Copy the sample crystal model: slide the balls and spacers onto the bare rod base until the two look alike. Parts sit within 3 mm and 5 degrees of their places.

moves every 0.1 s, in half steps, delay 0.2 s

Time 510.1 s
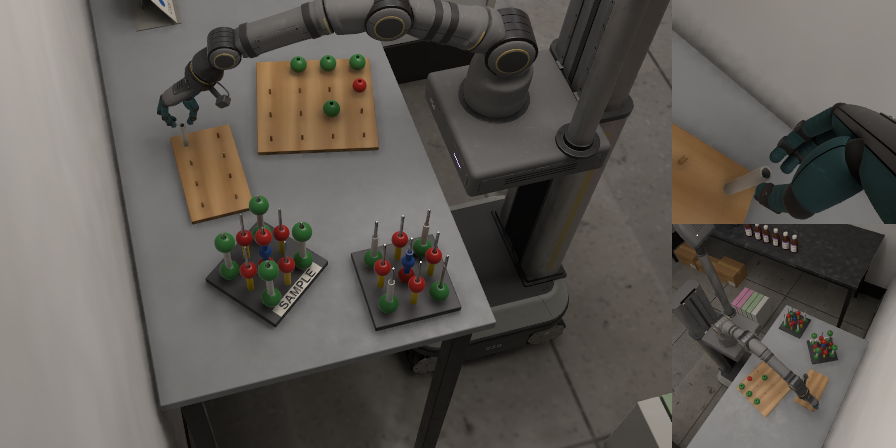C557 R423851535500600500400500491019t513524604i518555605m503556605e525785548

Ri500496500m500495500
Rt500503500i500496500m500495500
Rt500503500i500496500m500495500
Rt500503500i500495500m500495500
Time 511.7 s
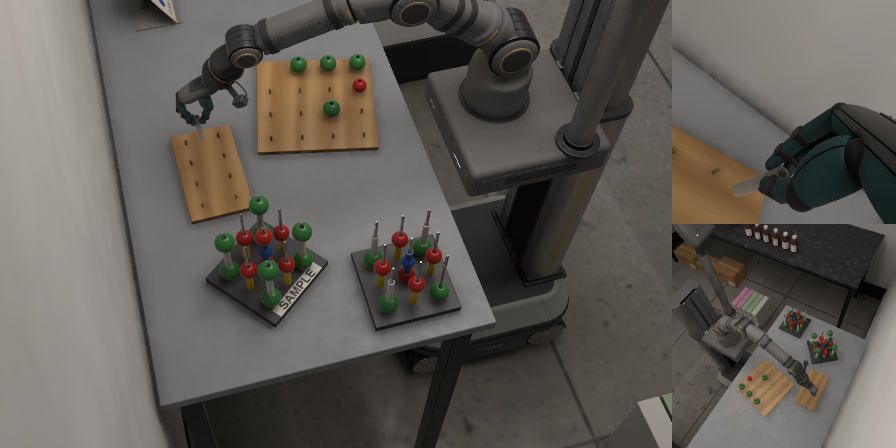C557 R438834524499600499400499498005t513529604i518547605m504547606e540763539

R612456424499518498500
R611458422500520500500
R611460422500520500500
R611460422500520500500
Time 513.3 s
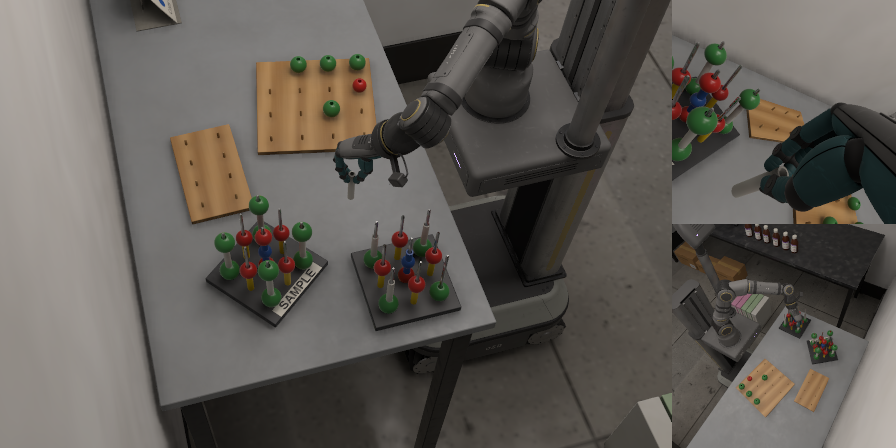C557 R514810470495600499409496542004t513530604i518545605m503548606e580749528

R615494421500516500500
R613500422500516500500
R603506428500514500500i499496498m501494497
R591514437500512500500
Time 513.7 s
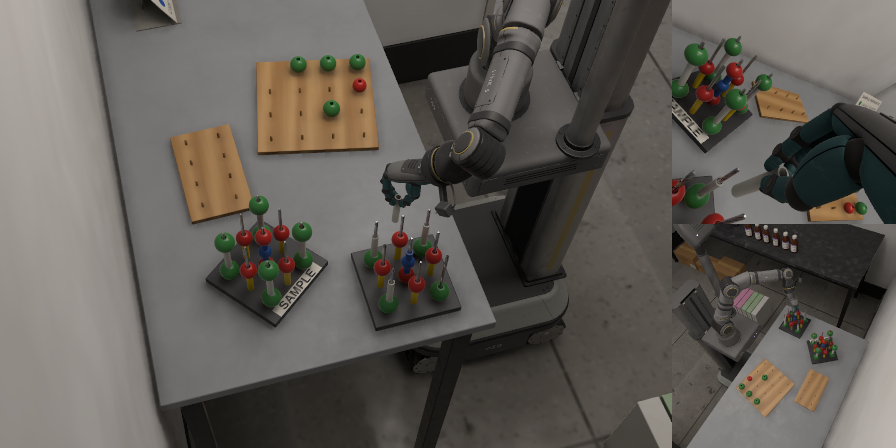C557 R533808456494600499414496551004t513530604i518545605m503548606e585753518

R571516451500508500500
R549516466500506500500t500507498i499497499m500495497
R527510481t500506498i499498499
hold
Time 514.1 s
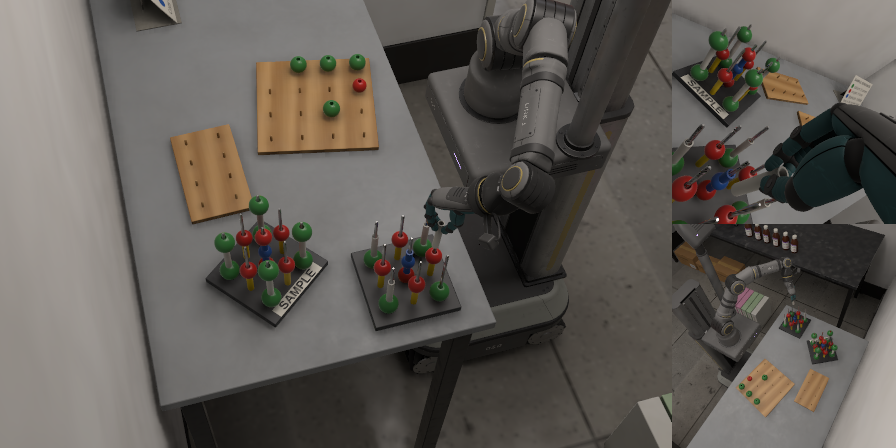C557 R548811445494600500418495556004t513530604i518546605m504547606e588760510

hold
Rm500496498
hold
hold
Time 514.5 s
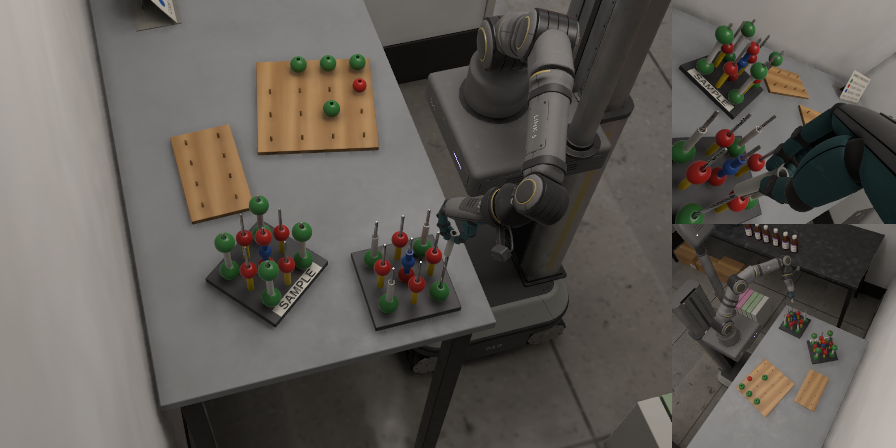C557 R551812444494600500418495557005t513529604i517546605m503547605e589761509

hold
hold
R495500504
hold
hold
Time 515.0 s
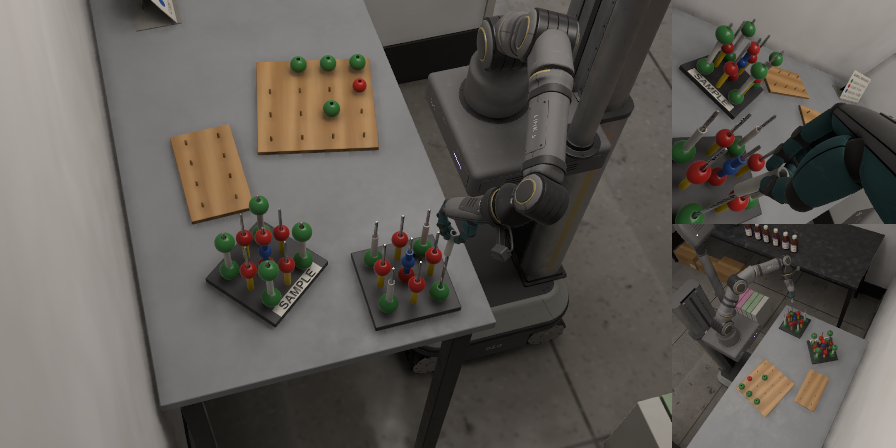C557 R551812444494600500418495557005t513530604i517546605m503547605e589761509

hold
R499498503
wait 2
R496500501503502492500
R496502500505502485500
R496508500
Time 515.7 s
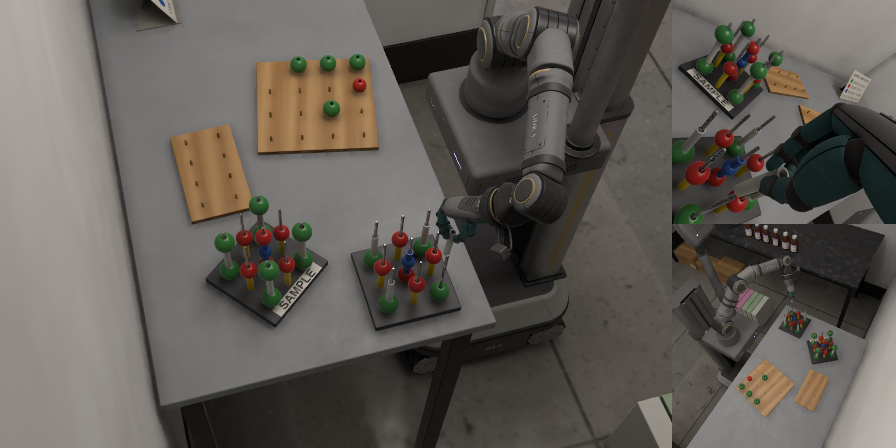C557 R551812444495600500418496557005t513530604i517546605m503547605e588761509

R496514501503500492500
R498518501
R498522501
R498528501
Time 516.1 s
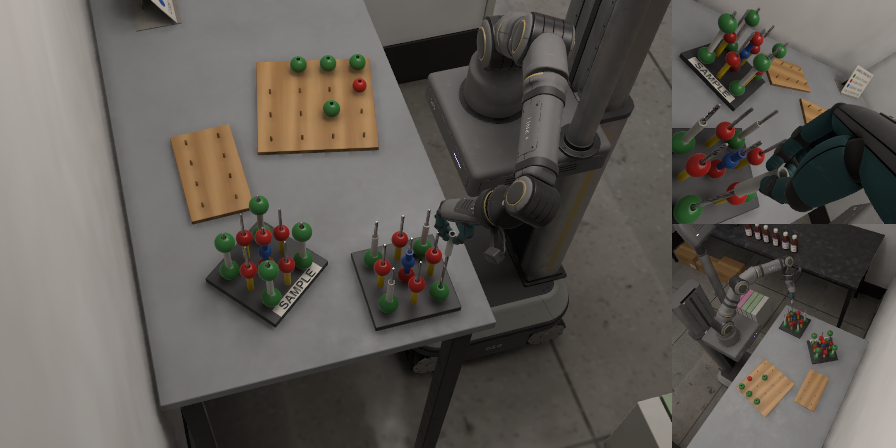C557 R550814444501600503418499558005t513530604i517546605m503547605e587763507

R499538503
R499550503
R499562503
R499576503t499506498m501496498
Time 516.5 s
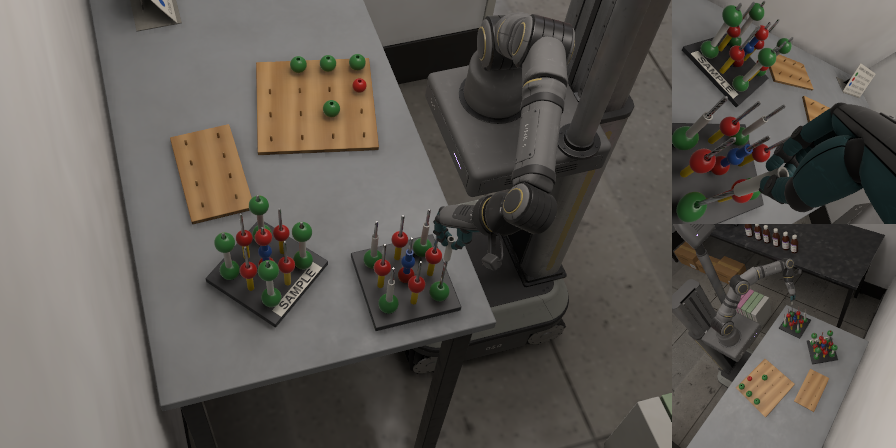C557 R550820444501600503418499558005t513530604i517546605m503547605e587763506

R499584503
R499584503
R499576503t499508497i500497499
R499558503t499510497i500496499m500495498
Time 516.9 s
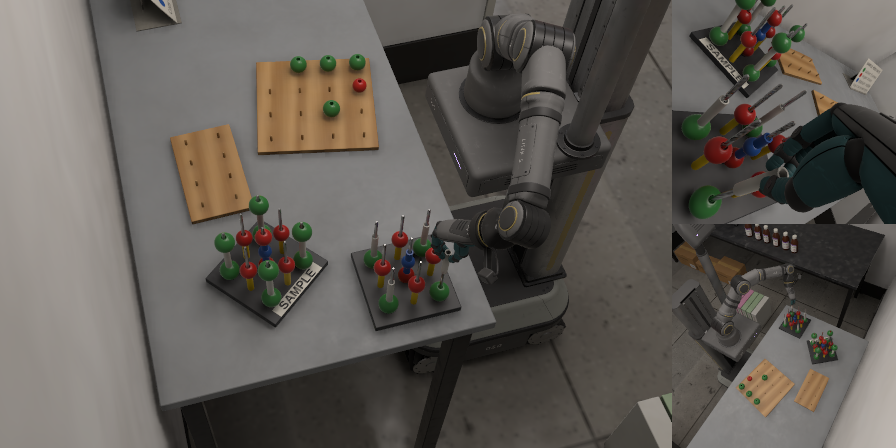C557 R550832444501600503418499558005t513529604i517546605m503547605e588766504

R497544503
R497524503
hold
hold
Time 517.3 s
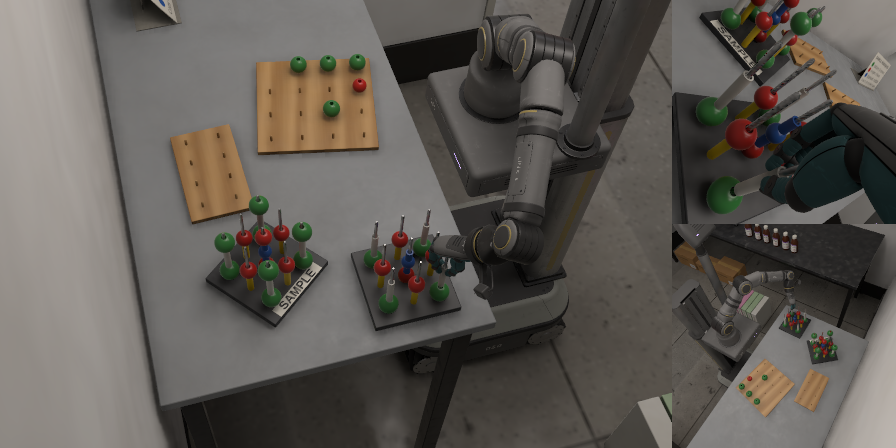C557 R550842444501600503418499558004t512530604i518546605m503547605e588768502

hold
Rt499507498i500497499m501496498
R499494503t500503499i500499499m500499499
R499480503t500499500i500501500m500501500
R499460503t500499500i500502500m500501500
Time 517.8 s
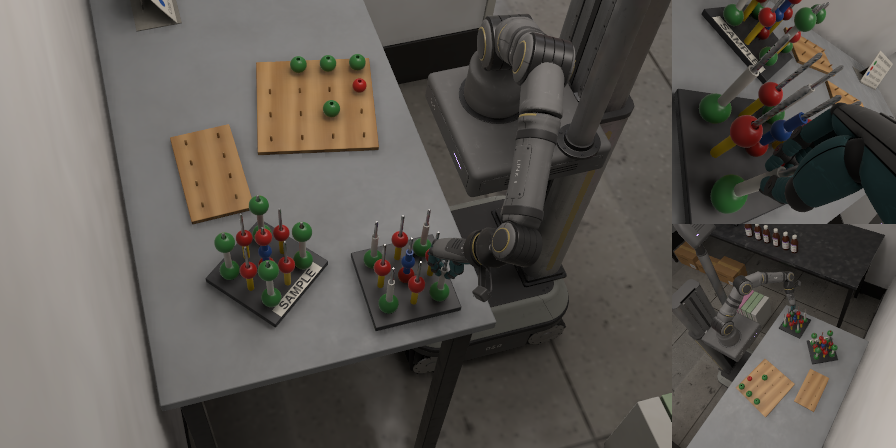C557 R550843444501600503418499558005t512529604i518546605m503547605e588768502

R499430503t500498500i500502500m500502500
R498406505500502500500t500498500i500503500m500503500
R493392520500508500500t500498500i500503500
R487394544500518500500
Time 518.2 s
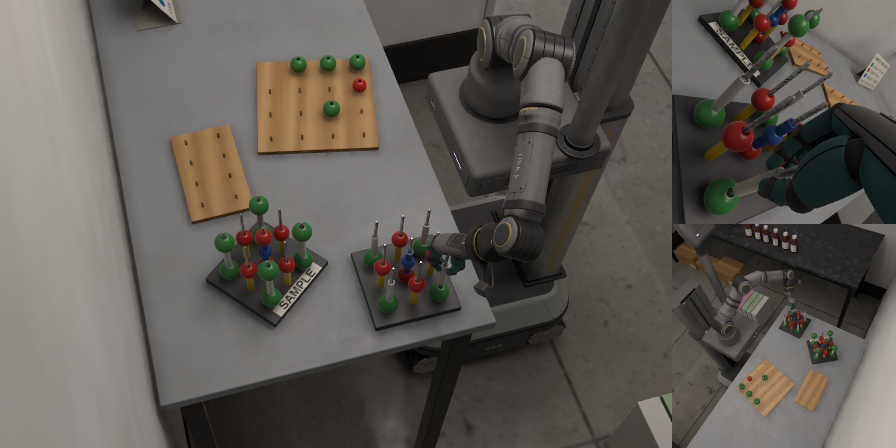C557 R550835444501600503418499558009t513527604i518548605m503549605e588765504

R479420579500528500500i500502500m500502500
R472452610500534500500i500502500m500502500
R467484631500540500500
R466502638500542500500t500498500i500504500m500504500
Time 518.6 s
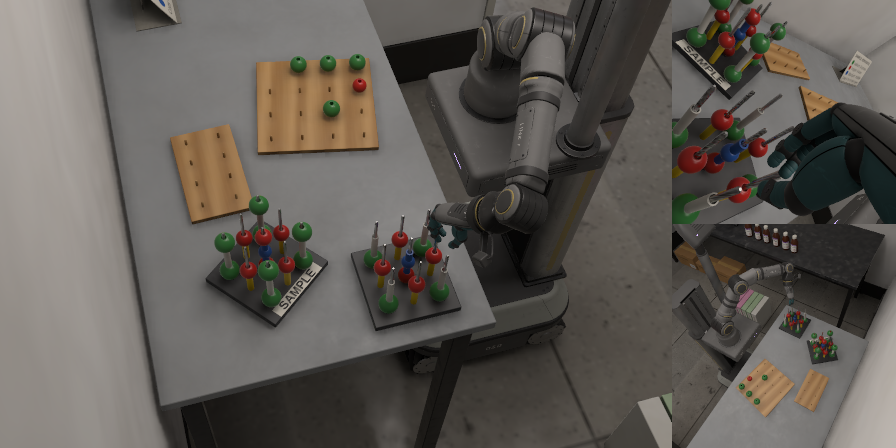C557 R548818455501600502427499568014t513525604i518551605m503552605e586757513

R466514638500546500500t500492500i500509500m501509500
R466522638500548500500t500487500i500514500m501513500
R466526638500550500500
R467530635502548499500
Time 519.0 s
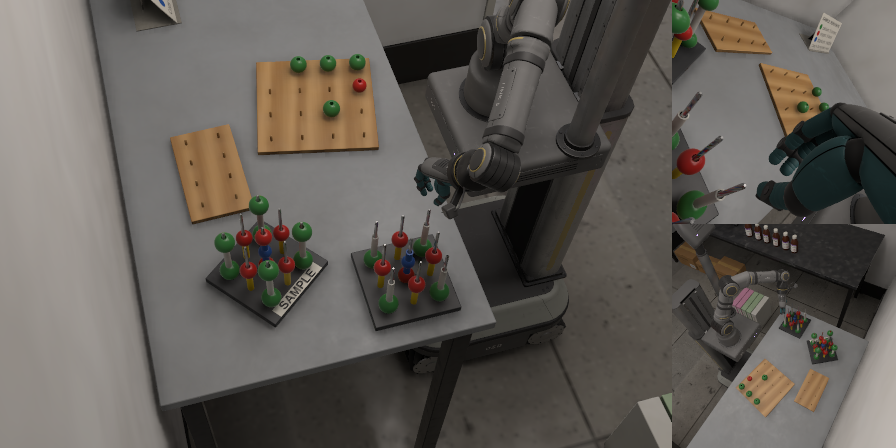C557 R542820477501600501447500585028t513519604i518560605m504560605e584749527

R466532633502548499500
R467534631502548499500
R467536631501550502500
R469538630501550502500
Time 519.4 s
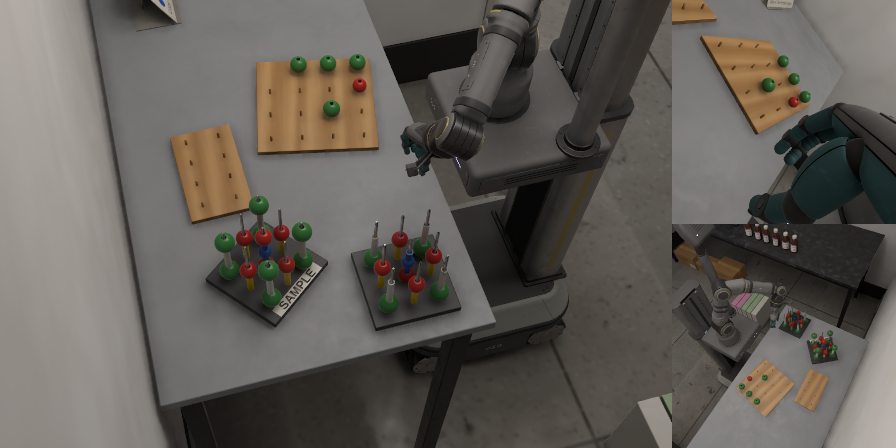C557 R537825500502600500472500596041t513513604i518567605m504566605e582745537

R468540628501550502500
R468542628500548500500
R468542628500548500500
R468544628500548500500
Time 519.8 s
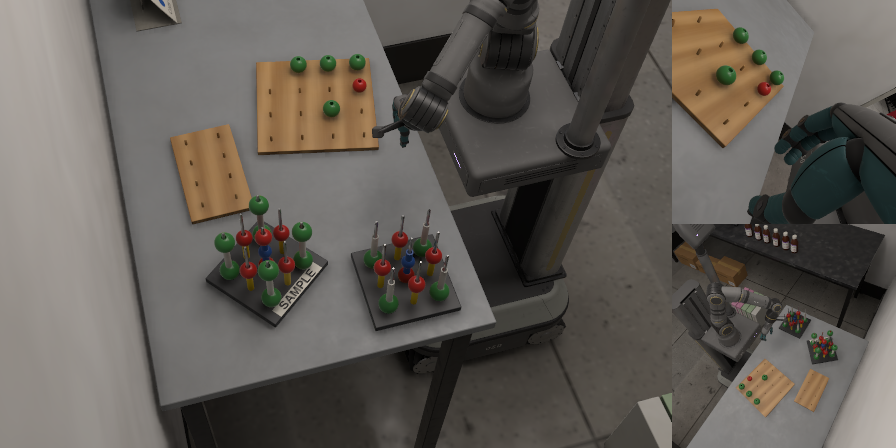C557 R532831519501600500498500600042t513512604i518567605m504566605e579744544

R468546628503546501500
R468548628503546501500
R468550628503544501500e468510461
R470550626501542502500e456518448
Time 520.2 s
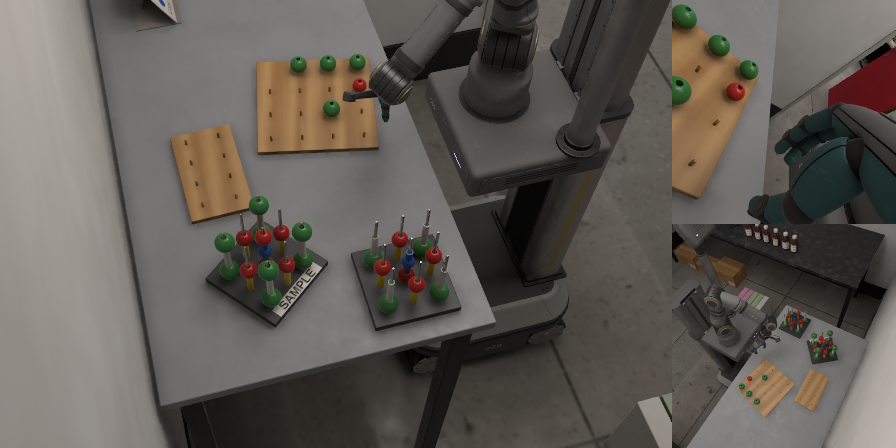C557 R526840543501600500529500596042t513512604i518567605m504566605e576745545

R471550619501538502500
R474546604501532502500
R478538582501524502500
R484528558501516502500
